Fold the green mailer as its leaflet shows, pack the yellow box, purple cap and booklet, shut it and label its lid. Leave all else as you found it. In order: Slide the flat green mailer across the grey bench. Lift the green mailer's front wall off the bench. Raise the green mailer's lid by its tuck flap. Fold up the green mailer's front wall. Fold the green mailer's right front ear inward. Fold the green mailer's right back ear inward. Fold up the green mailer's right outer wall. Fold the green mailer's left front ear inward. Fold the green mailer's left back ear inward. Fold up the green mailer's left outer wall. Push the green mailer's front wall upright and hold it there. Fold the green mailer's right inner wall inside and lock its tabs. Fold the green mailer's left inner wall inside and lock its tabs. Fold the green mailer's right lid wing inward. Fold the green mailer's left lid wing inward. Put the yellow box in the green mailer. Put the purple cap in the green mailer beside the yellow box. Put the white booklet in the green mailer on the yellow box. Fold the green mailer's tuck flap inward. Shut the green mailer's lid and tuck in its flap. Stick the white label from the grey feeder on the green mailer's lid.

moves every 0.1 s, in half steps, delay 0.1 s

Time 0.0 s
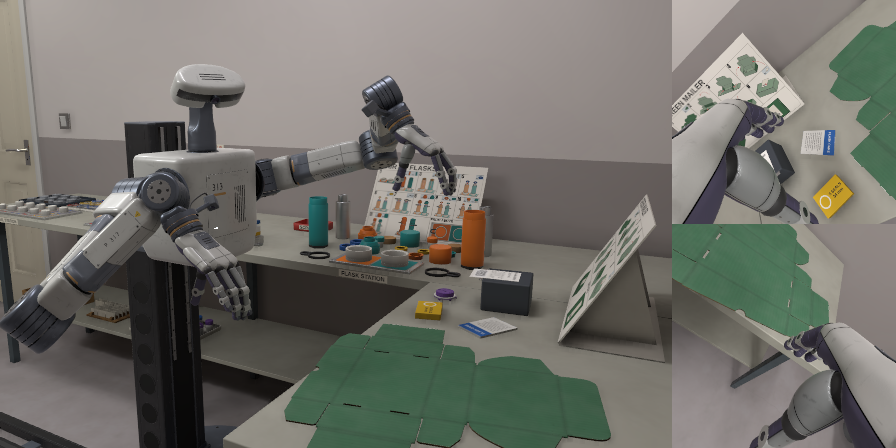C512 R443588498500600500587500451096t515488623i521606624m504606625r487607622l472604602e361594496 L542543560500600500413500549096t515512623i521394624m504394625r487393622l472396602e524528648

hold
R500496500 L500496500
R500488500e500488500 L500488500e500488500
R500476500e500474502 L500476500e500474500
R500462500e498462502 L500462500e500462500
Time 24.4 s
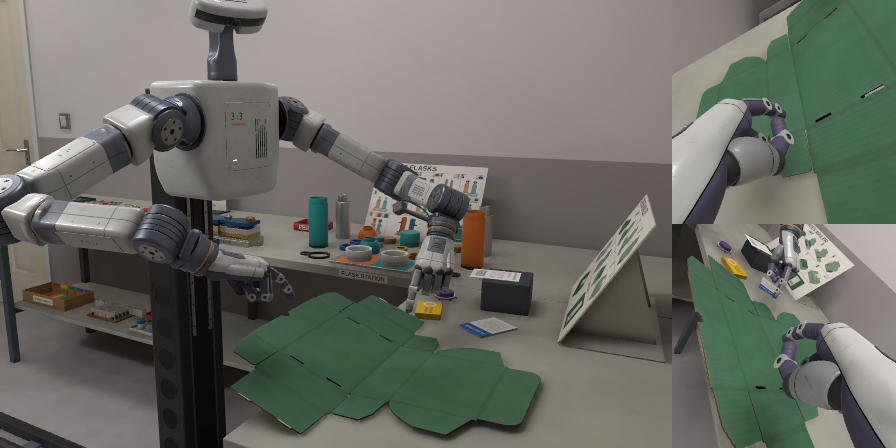C512 R465586485527596511589471536000t533578595i529609621m506540564r490538559l478537554e353543494 L540600541488599503525500597000t533422594i529390621m506460564r490462559l478463555e536549638

R602484488497526507500 L501524606497486484500
R604486491499528504500 L497528596497488486500
R605488493499528504500 L484532571498492490500
R605490493499528504500 L474536544
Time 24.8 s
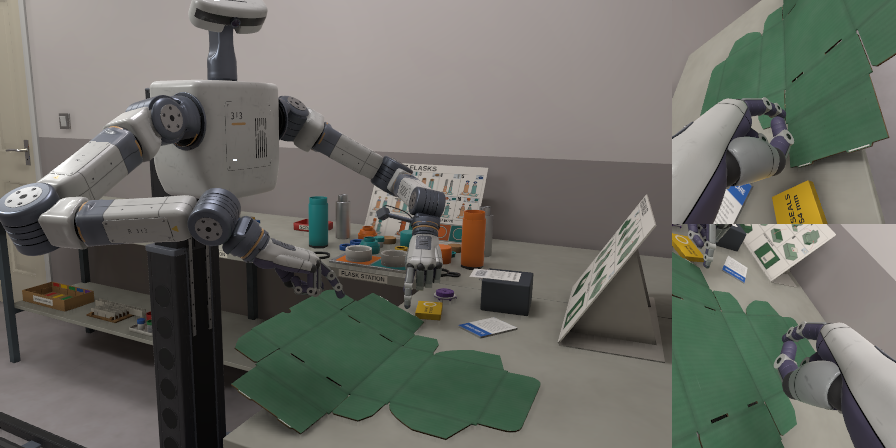C512 R486583482522597505595477519000t533578595i528609621m506540564r490538559l478537554e370546486 L540605562499600500516500599000t533422594i529390621m506460564r490462559l478463555e535549664

R605490493499528504500 L472538524
R607490495501528504500 L476540513
R609490495501528504500 L485540509
R607490495499528504500 L491540508
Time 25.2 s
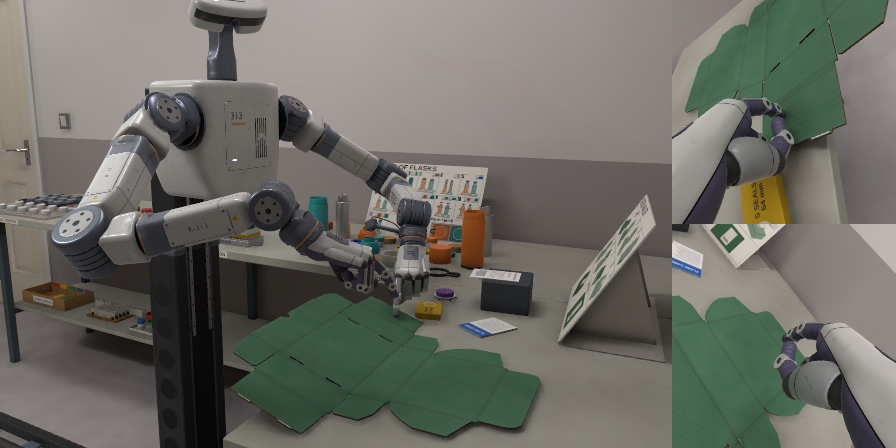C512 R508580480519598502598481499000t533578595i529610621m506540564r490538559l478537554e393556485 L534613567500600500515500599000t533422594i529390621m506460564r490462559l478463555e532551671

R607490497499528504500 L495536507
R607492497499528504500 L499526506
R611496494499528504500 L500526508
R612504490499526504500 L499526504
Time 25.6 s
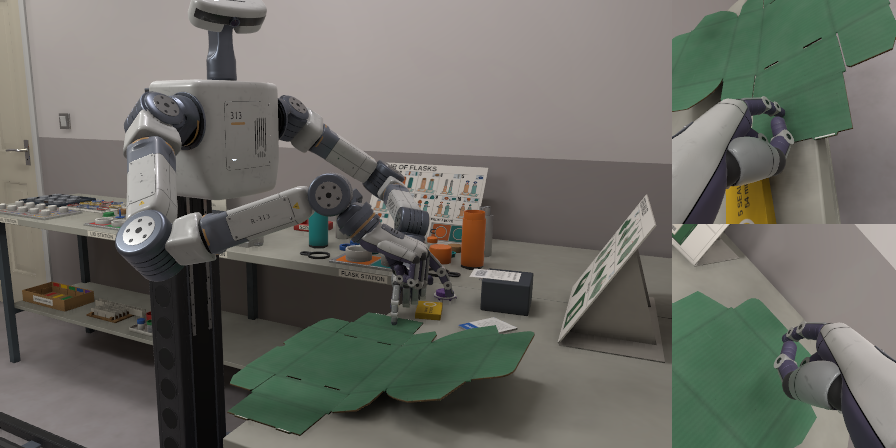C512 R530578479516599498597484479000t533578595i529610621m506540564r490538559l478537554e418558489 L534617568500600498515502599000t533422594i529387620m506460564r490462559l478463555e530554672

R610516488499522504500 L498524502
R606526487500520502500
R593534486500516502500
R577536487500510502500 L498522500510500498500i500504502
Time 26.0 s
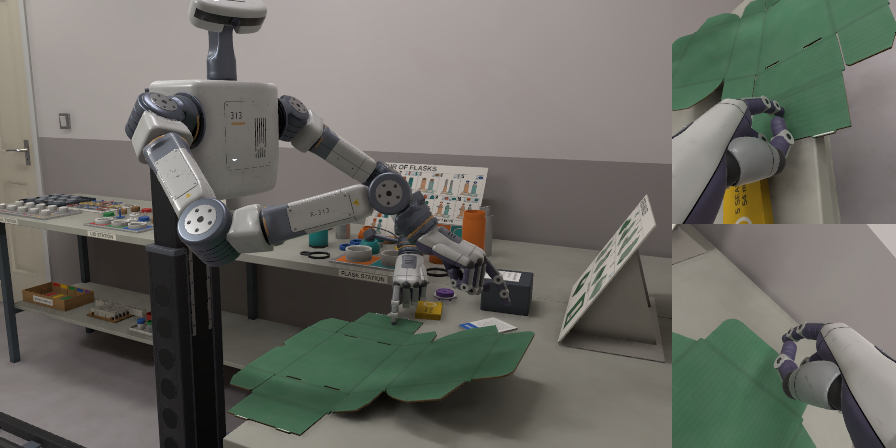C512 R552581477512599496592487464000t533578595i529610621m506540564r490538559l478537554e441554497 L534618569499600496515505599000t533422594i529386619m506460564r490462559l478463555e530554673

R555528489500506500500
R533520493500504500500 Li500505503
R513512495 L498520500i499506503
Li499507503
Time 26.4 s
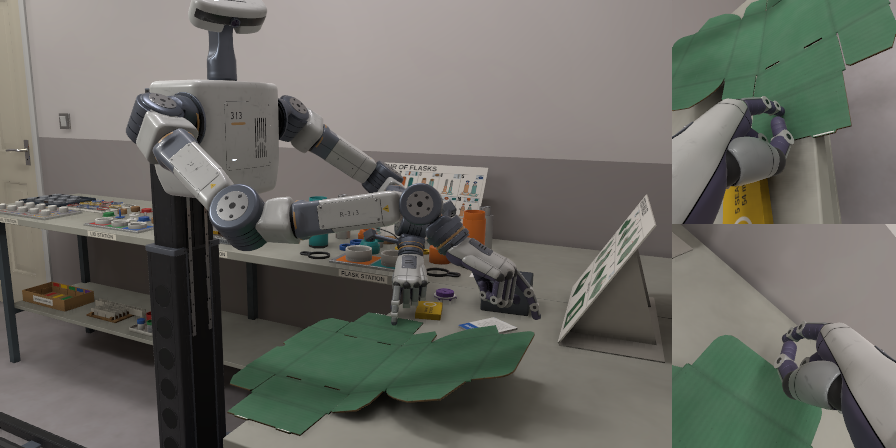C512 R562585476511599495591488460000t533578595i529610621m506540564r490538559l478537554e454549503 L534618569499600495515505599000t533422594i529386620m506460564r490462559l478463555e530554673

R502506498 Li499508503
Li499509504
Li499509504
Li499510504
R504506497
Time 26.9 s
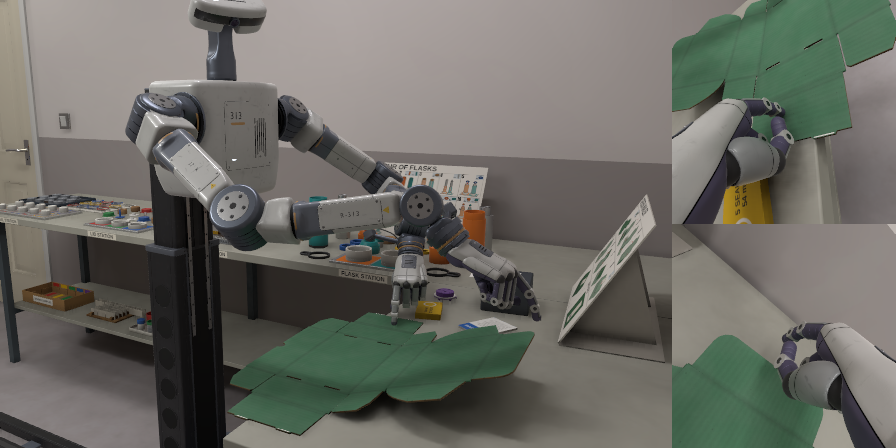C512 R562585476511599495591488460000t533578595i529610621m506540564r490538559l478537554e454549503 L534618568499600495515505599000t533422594i529387621m506460564r490462559l478463555e530554673

Li499510503
Li499510503
Li499510503
Li499511504
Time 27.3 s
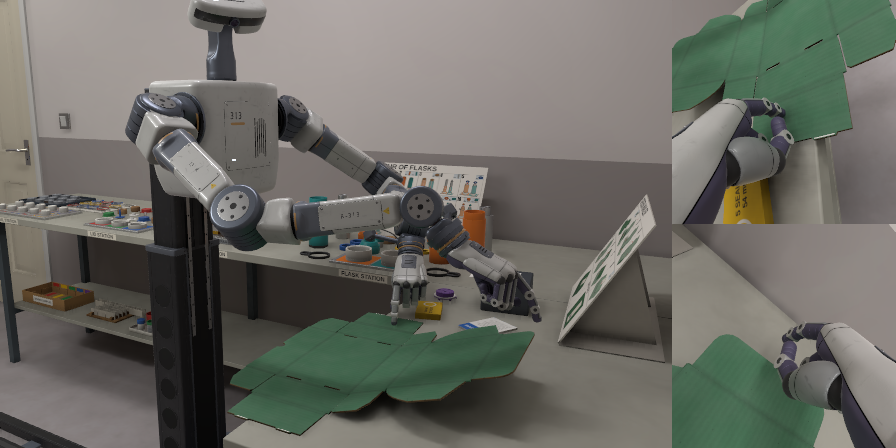C512 R562585476511599495591488460000t533578595i529610621m506540564r490538559l478537554e454549503 L534618568499600495515505599000t533422594i529388620m506460564r490462559l478463555e530554673

hold
R504508497 Li499512504
R504514497
R504524497
R505536497 Li499512504
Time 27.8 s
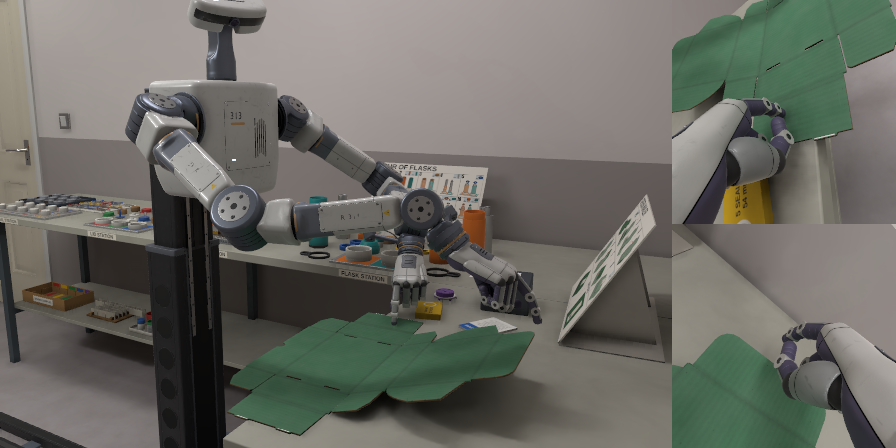C512 R562587476511599495591488460000t533578595i529610621m506540564r490538559l478537554e454549504 L534618568499600495515505599000t533422594i529389621m506460564r490462559l478463555e530554673

R507546496 Li499513504
R507552496
R500546500
R491532504
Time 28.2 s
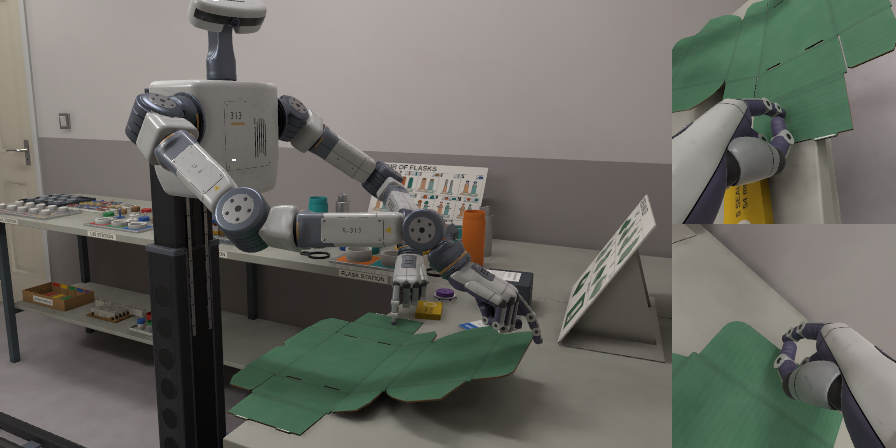C512 R563596475511599495591488460000t533578595i529610621m506540564r490538559l478537554e456550506 L534618568499600495515505599000t533422594i529389621m506460564r490462559l478463555e530554673

R483504507 Li498513504
R478474511 Li498514504
R476452513
R474448513i500498501
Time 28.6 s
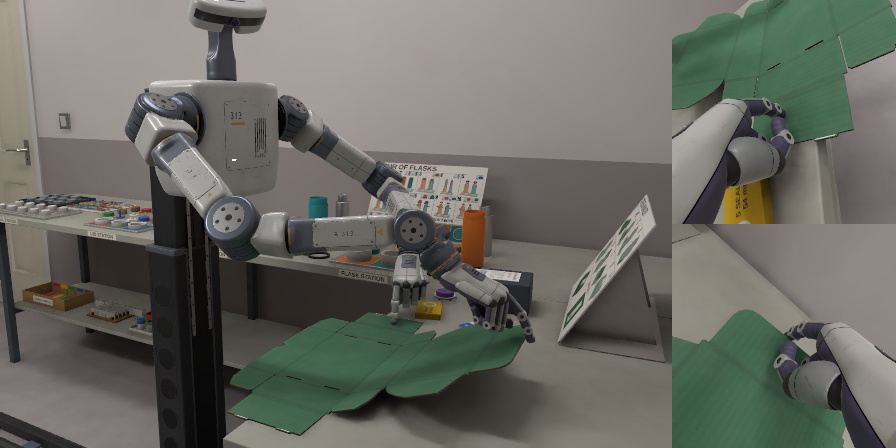C512 R559594477512599495591487460000t533578595i528613620m506540564r490538559l478537554e451554505 L534618568499600495515506599000t533422594i529389621m506460564r490462559l478463555e530554673

R473446516i501498501
R471448518i501497502
R463446520 Li498514504
R458442523500498502500i501495503
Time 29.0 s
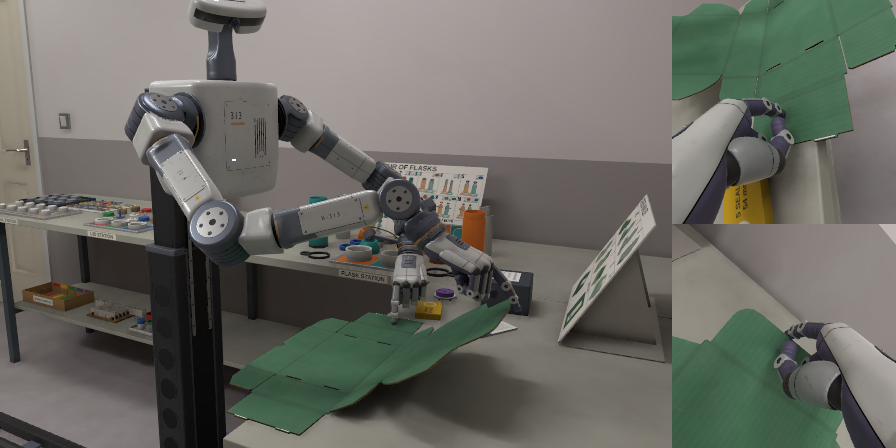C512 R553582481512599495591487460000t533578595i529616619m506540564r490538559l478537554e445556501 L534617568499600494515506599000t533422594i529390621m506460564r490462559l478463555e530554673

R446436527500494502500i501493503
R435434531502490502500i500492504e455496466
R427438531502482502500i500491504
R420446530501474504500i500491504 Li499515504
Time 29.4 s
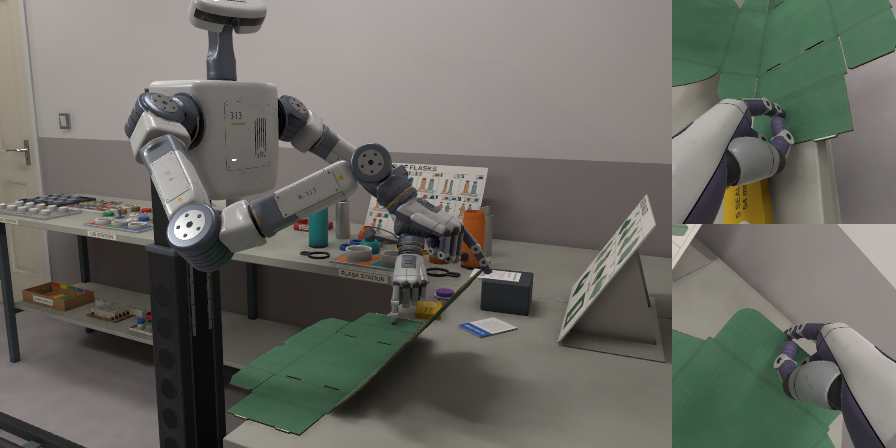C512 R540567487513599495592486464000t533578595i529616619m506540564r490538559l478537554e437556495 L533618568499600494515506599000t533422594i529390621m506460564r490462559l478463555e530554673

R416452529501470506500i500490504
R414460531502468510500i500490503
R413466532504468509500
R409474533504468509500
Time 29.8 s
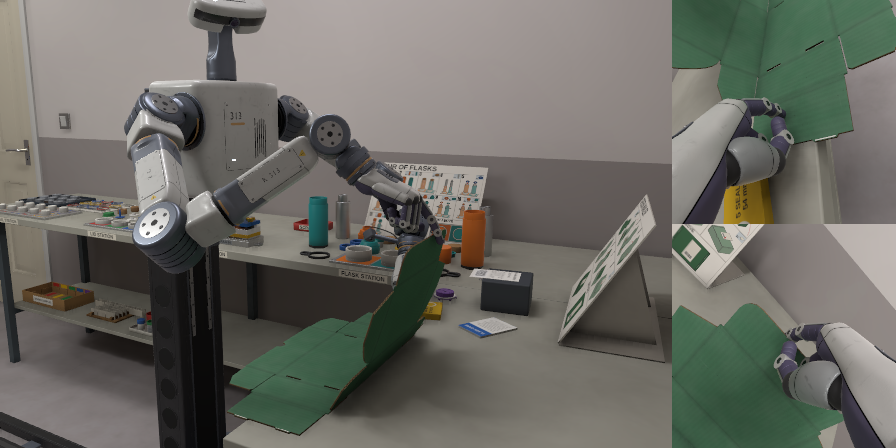C512 R522557493510599497598489484000t533578595i529609622m506540564r490538559l478537554e425555489 L534617568499600494515506599000t533422594i529390621m506460564r490462559l478463555e530554673

R409484533502470510500i499494501
R411492532502470508500i499496501
R413502534502468508500
R413510534500468508500i500499500
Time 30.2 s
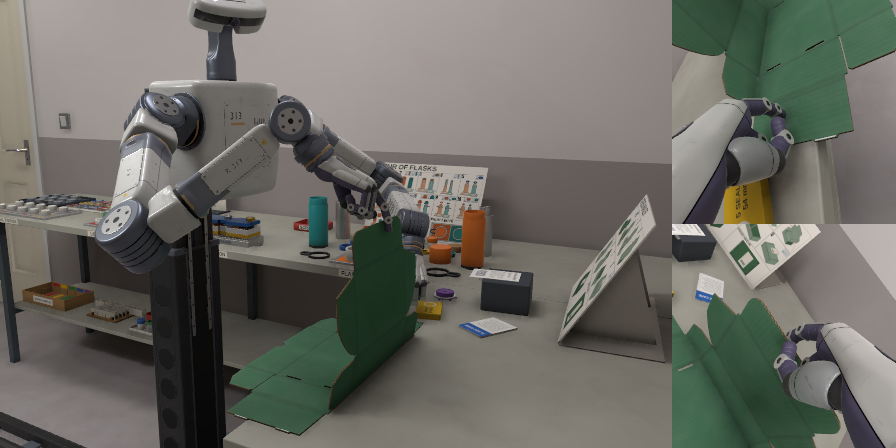C512 R503553501506600500600494505000t533578595i529605623m506540564r490538559l478537554e412553484 L534617568499600494515506599000t533422594i529390621m506460564r490462559l478463555e530554673

R415520533500468508500i500501500 Li498515504
R417530533500468508500
R423540532500470508500i500501500
R429548531500470508500
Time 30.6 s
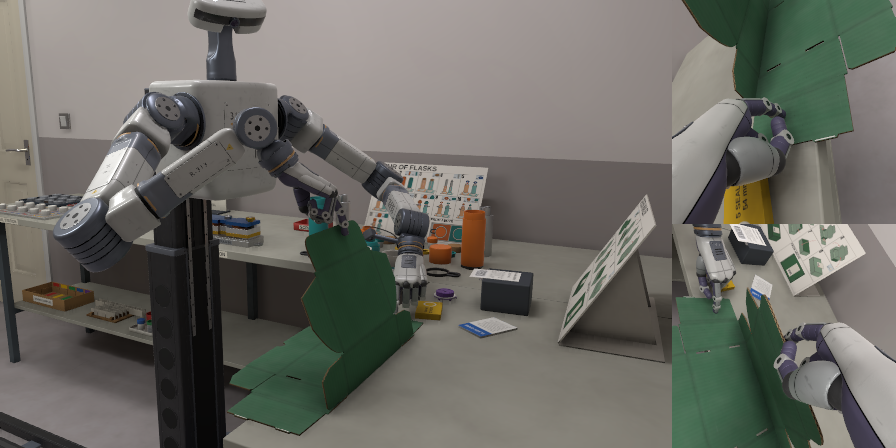C512 R484558508501600499596499528000t533578595i528607622m506540564r490538559l478537554e395552483 L533617568499600494515506599000t533422594i529390621m506460564r490462559l478463555e530554673

R434558529499468506500i500501500 Li499515504
R438566527499468506500
R445566523499474506500i501501500e434498519
R455564521499482504500i501501500
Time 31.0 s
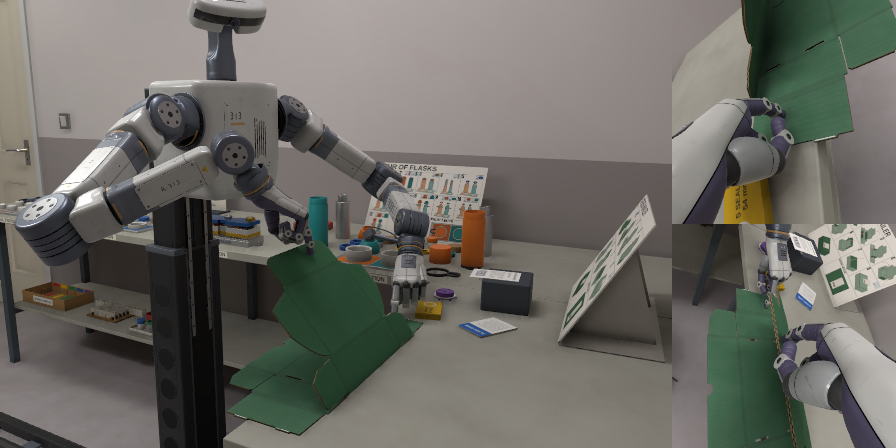C512 R469570514497600498587503548000t533578595i528609622m506540564r490538559l478537554e379550485 L533617568499600495515506599000t533422594i529390621m506460564r490462559l478463555e530554673

R469552516498488502500
R482534510i500501499 Li499516505
R496514499
R506496491502500500500
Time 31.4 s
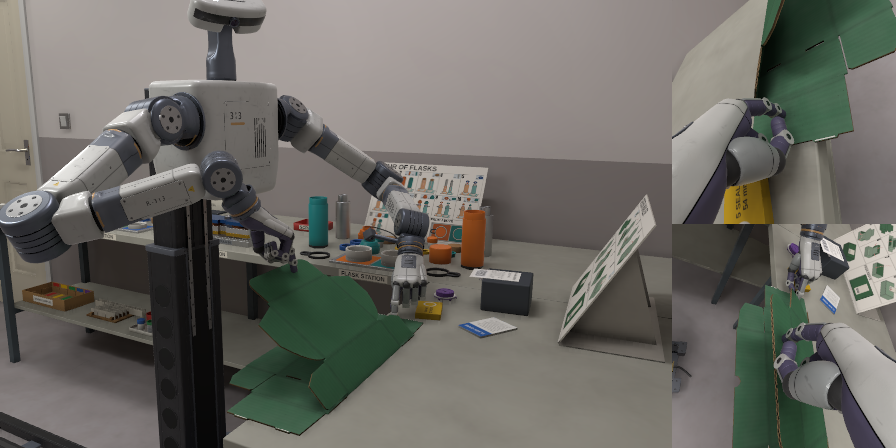C512 R463579517497600497584505555000t533578595i529610621m506540564r490538559l478537554e369550488 L534617568499600495515506599000t533422594i529390621m506460564r490462559l478463555e530554673

R520474480504502497500
R530456467505506495500 Li498515504
R547444460503506495500
R565438456502502498500i500499501
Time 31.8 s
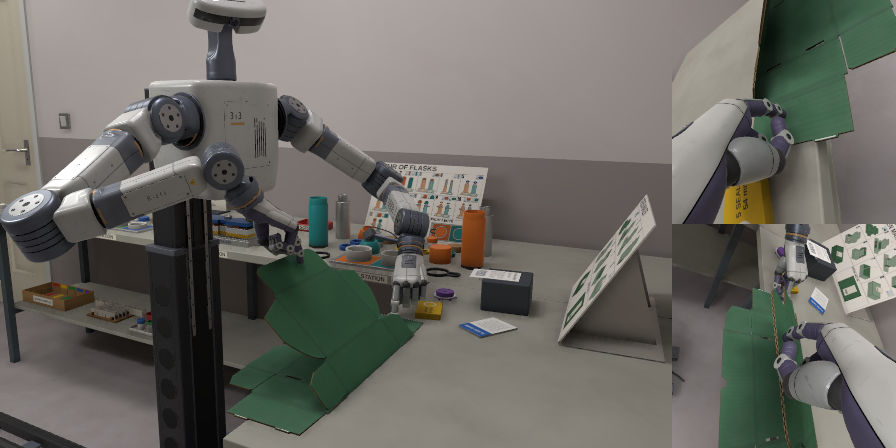C512 R467572513499600499585501553000t533578595i529611621m506540564r490538559l478537554e371549487 L534617568499600495514506599000t533422594i529390622m506460564r490462559l478463555e530554673

R579438456i500498501 Li499515504
R587442454500500500500
R590450451
R592458449
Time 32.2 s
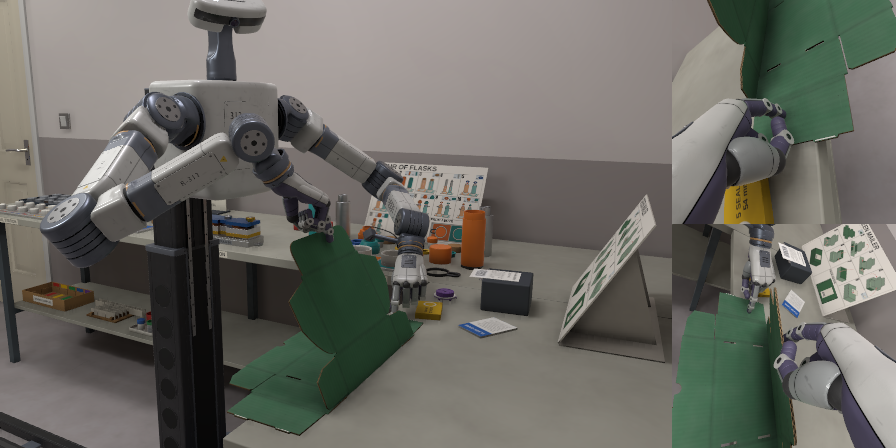C512 R483559504500600500585500552000t533578595i529609621m506540564r490538559l478537554e391550482 L534617568499600495515506599000t533422594i529390622m506460564r490462559l478463555e530554673

R596468448i500501500 L500522508
R596478448 L502520508
R592480441 L501518506
R587478434 L501514506
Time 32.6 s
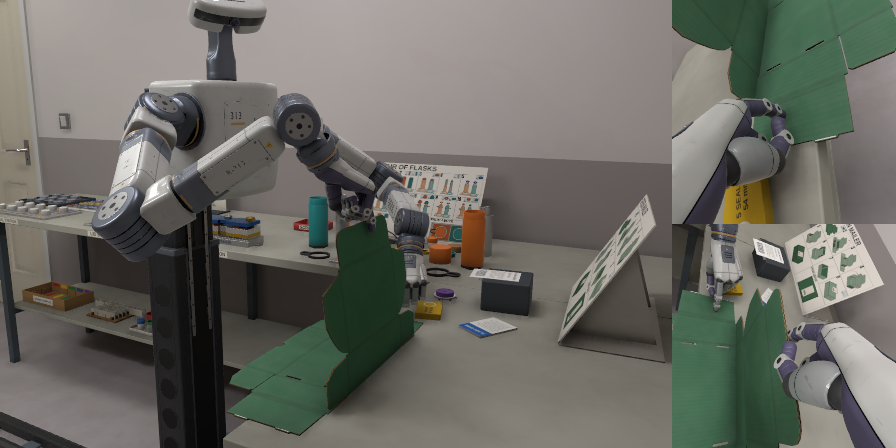C512 R503553493500600500585500553000t533578595i529610621m506540564r490538559l478537554e412547481 L534617568499600495515505599000t533422594i529390622m506460564r490462559l478463555e530554673

R556476432500502498500i500499500 L499512506i498515503
R515474434 L501510506
R463476448501504496500 L499506504
R420484469503504493500 L498500502
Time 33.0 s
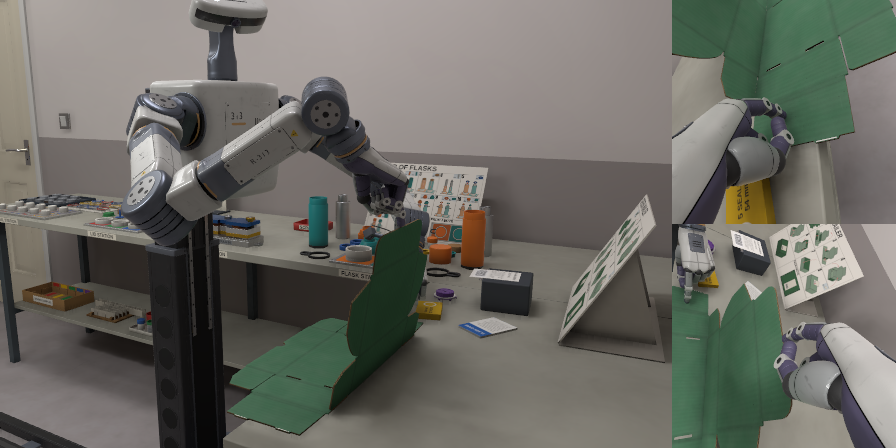C512 R511547479500600501585499552000t533578595i529610621m506540564r490538559l478537554e424540480 L534617567499600496515504599000t533422594i529392622m506460564r490462559l478463555e530554672

R396504480502504491500 L498484498i499514503
R397526484504504491500 L497462495i499511502
R409552485507502493500 L488448472504504499500i500499500
R425574484506500491500 L475452446502508500500i501489498
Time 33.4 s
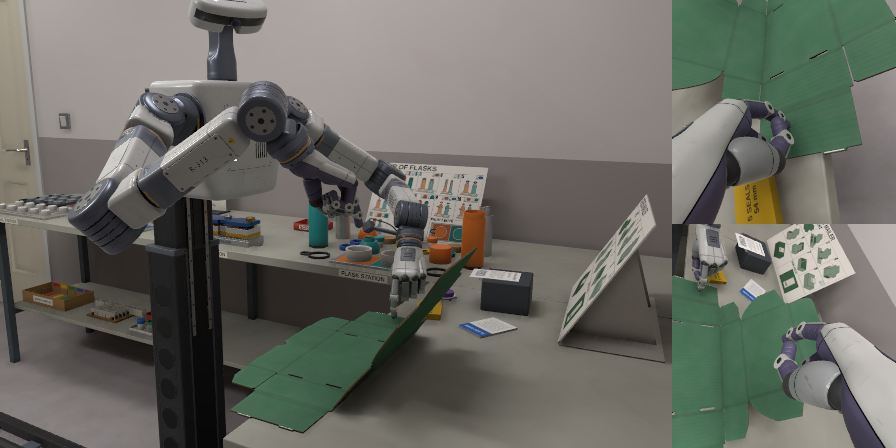C512 R491549475507600503587492549000t533578595i529609621m506540564r490538559l478537554e404543478 L533611567500600499515501599000t533422594i527406625m506460564r490462559l478463555e531553672

R433588483506500491500 L462470424502510500500i501488498e514504426
R435592482506500491500e411532534 L456488411502512500500i501490498e509508411
R434590487506500491500 L453498405500514500500i501494498
R433590493506500489500 L451500406500514500500
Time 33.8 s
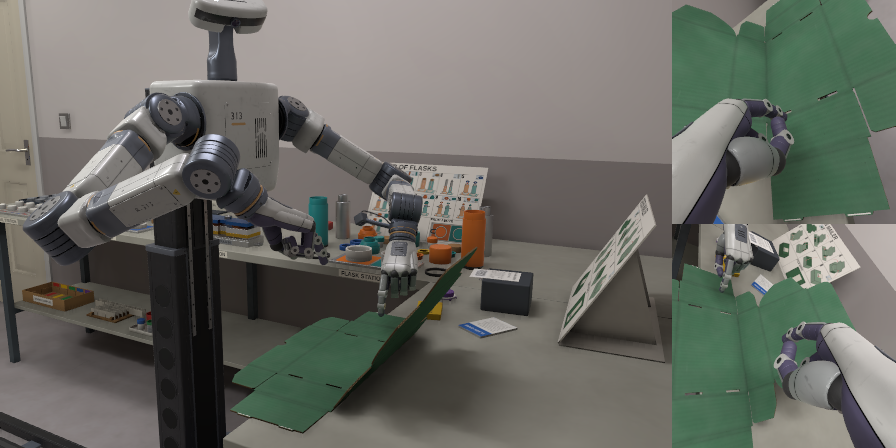C512 R477567472514599508586484548000t533578595i529609621m506540564r490538559l478537554e383549483 L525606550500600500523500597000t533422594i528393622m506460564r490462559l478463555e534553658

R433588503506504489500 L451500408500512500500i500498499
R431588514506506489500 L451500408500512500500
R429588524506508489500 L459514418498512500500
R431584534505510487500 L467532439498508498500
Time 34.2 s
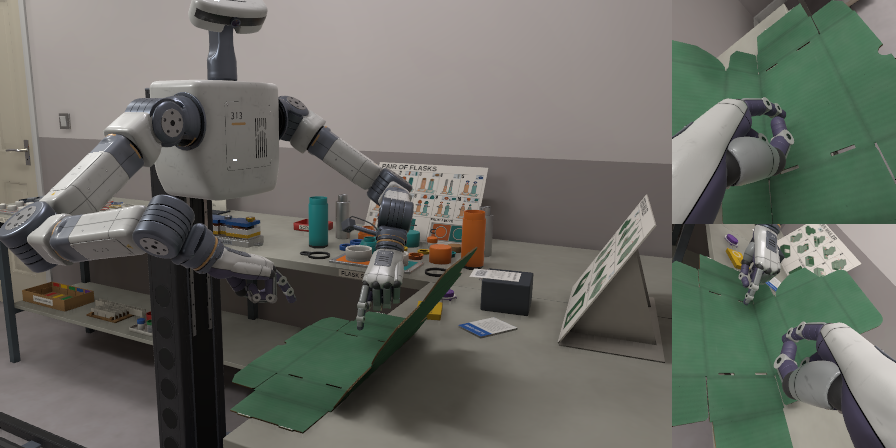C512 R463585473523597511586474545000t533578595i529609621m506540564r490538559l478537554e366555494 L515606531499600501532500595000t533422594i529390621m506460564r490462559l478463555e532555637

R434580546505512487500 L481546465500504498500
R435574554506514489500 L494552489
R436574560508514488500 L502546502
R437572562505516487500 L503534505498500500500
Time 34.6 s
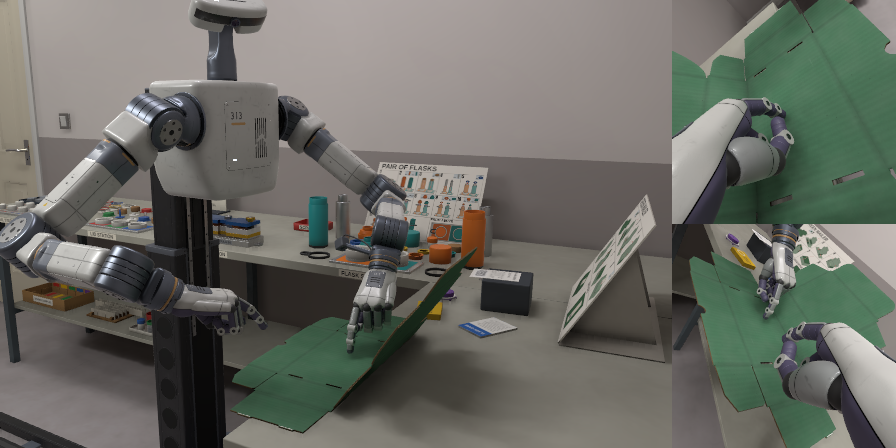C512 R449602483534593512587464535000t533578595i529609621m506540564r490538559l478537554e352564513 L511616525500600501535499594000t533422594i529390621m506460564r490462559l478463555e527559627

R442574558505516487500 L501524506
R450582555505516487500 L501526506
R471592549506520489500 L501524504i500502501
R492598542504522489500
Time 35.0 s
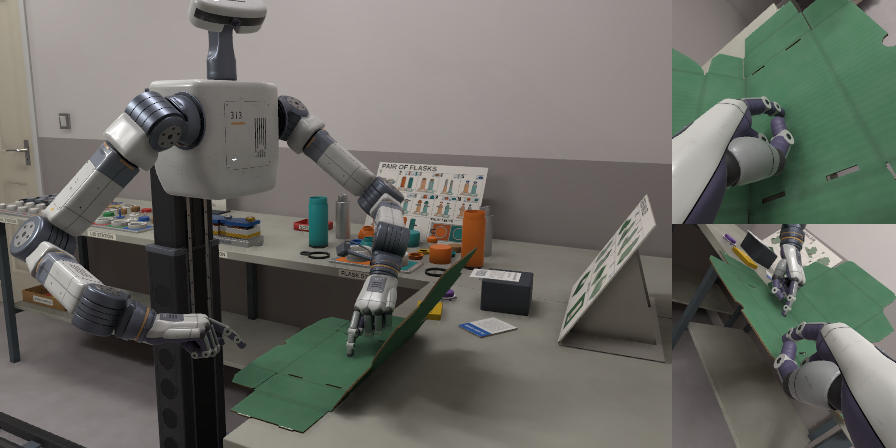C512 R438618495545589511586454523000t533578595i529609621m506540564r490538559l478537554e345570538 L512617525499600497535504594000t533422594i529388620m506460564r490462559l478463555e525561629

R516584527503516493500
R531558512502512498500 Li500503502
R531532502 Li500504502
R522518500500504500500
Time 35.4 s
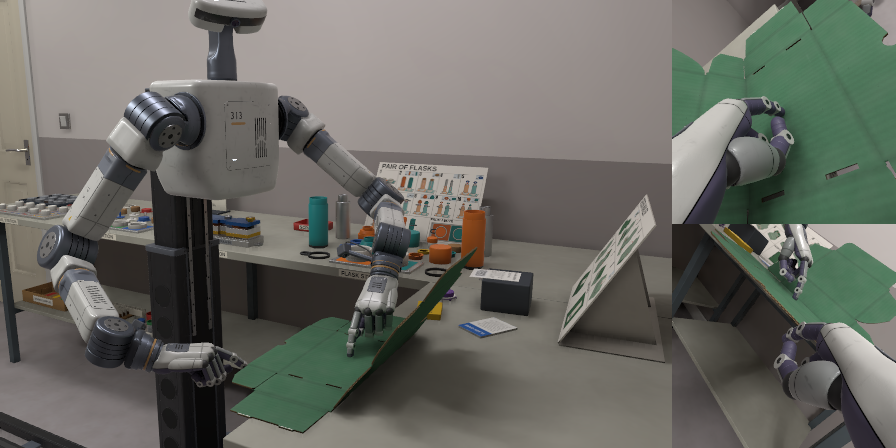C512 R442632501550587507586450512000t533578595i529609621m506540564r490538559l478537554e351577551 L512618525498600496535504594000t533422594i529387620m506460564r490462559l478463555e525561629

R512510500 Li499506503
Li499506503
Li499507503
Li499505502
hold
Li499505502
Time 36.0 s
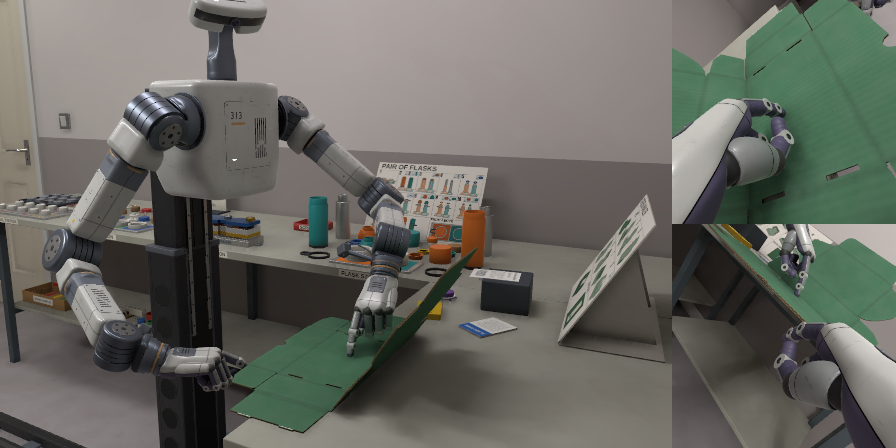C512 R444634501550587506586450512000t533578595i529609621m506540564r490538559l478537554e353578552 L512617525498600496535505594000t533422594i529388621m506460564r490462559l478463555e525561629

R501500496 Li499506502
R499498496
hold
Li499508503
hold
Li499509503
R502502498
R506502499 Li499509503
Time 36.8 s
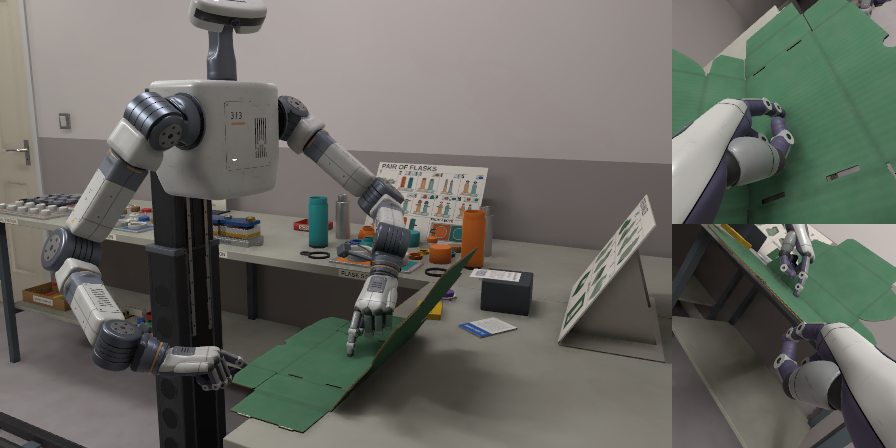C512 R444634501550587506586450512000t533578595i529609621m506540564r490538559l478537554e353578552 L511617525498600496535505594000t533422594i529389621m506460564r490462559l478463555e525561629

R514502499 Li499509503
R525502501 Li499509503
R527496503 Li499510503
R517480505
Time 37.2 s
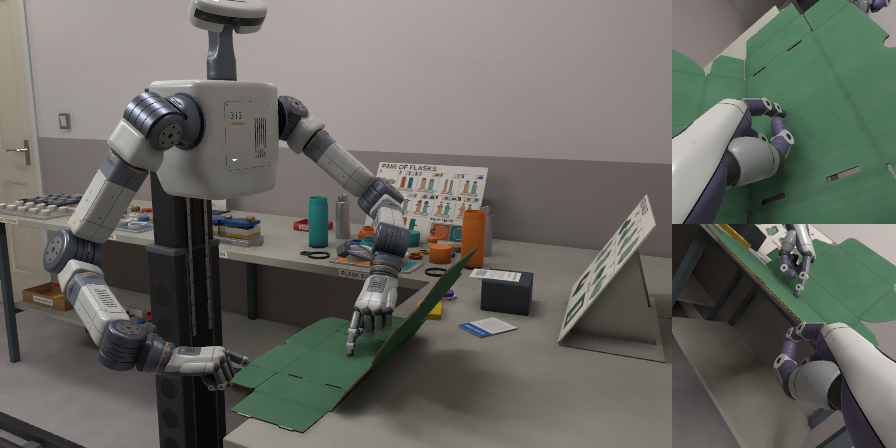C512 R447634501550587507586450512000t533578595i529609621m506540564r490538559l478537554e354579551 L511617525498600496535505594000t533422594i529389621m506460564r490462559l478463555e525561629

R505462503
R504448499i500502499 Li499510503
R511442492500498500500
R522442485500494500500i500505498
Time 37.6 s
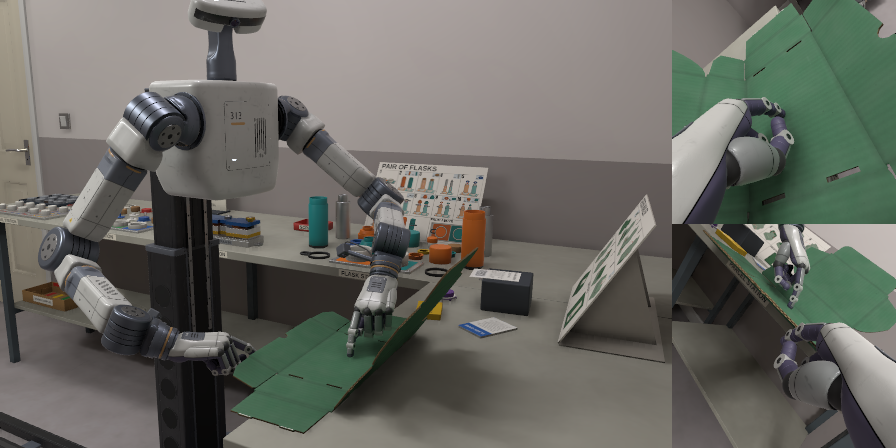C512 R448625502549587506586450512000t533578595i529605623m506540564r490538559l478537554e352577551 L511617525498600496535505594000t533422594i528389621m506460564r490462559l478463555e525561629

R532446477501490504500i500506498 Li500511504
R543450469498482513500i500507498
R548456464496476521500i500508497 Li500512504
R549464462495472524500i499508497
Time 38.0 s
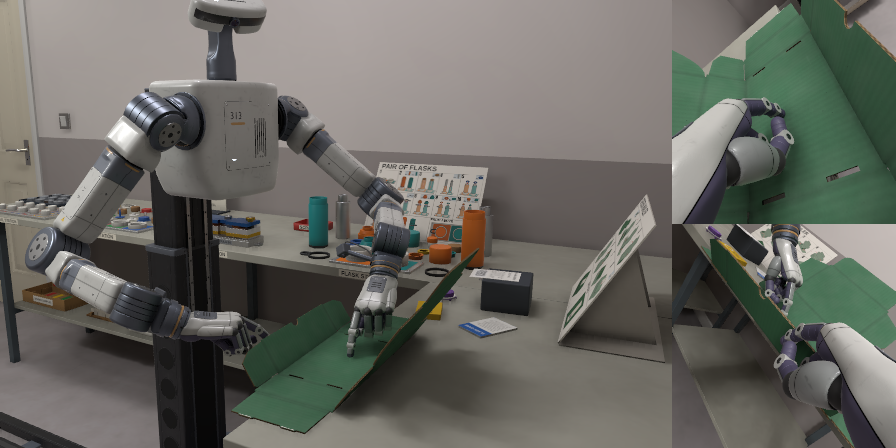C512 R454615497543590510587456522000t533578595i529607623m506540564r490538559l478537554e352575539 L511617525498600496534505594000t533422594i528389621m506460564r490462559l478463555e525561629

R549474462493472524500
R553482459491472524500i499509496
R553490461491474524500i498510496 Li500512504
R550500464492478520500i498510496
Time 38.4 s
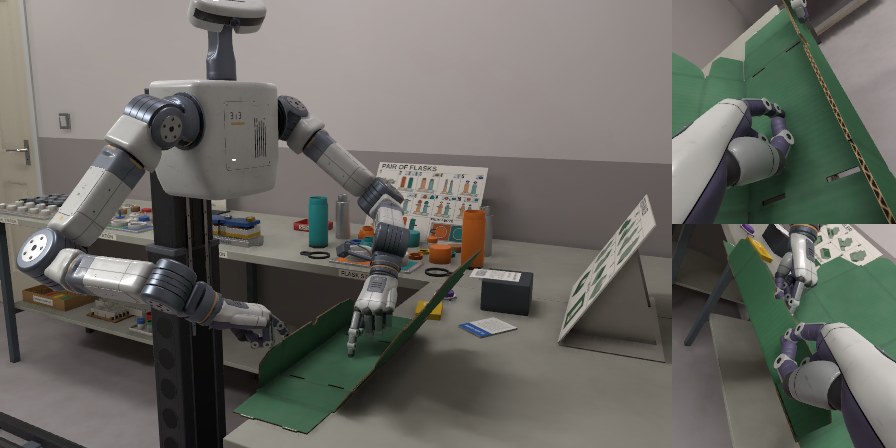C512 R463610490524596511586473543000t533578595i530607622m506540564r490538559l478537554e361571515 L511617524498600496534505594000t533422594i528389621m506460564r490462559l478463555e525561629

R543506469491482516500 Li501513504
R532508477492488512500i496507497
R518506486495492507500i496504498
R507502493499492504500i495503499 Li502513503
